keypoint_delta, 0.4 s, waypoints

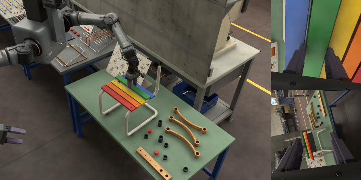R -549 1156 929, 88 43 19, -39 90 -21, 56. L 19 1286 1515, 0 100 0, -72 0 -70, 40. Base. Camera 1593, 2 66 75, 100 -3 0

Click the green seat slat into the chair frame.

R500500500 L500512501508500506494500492 B500500500
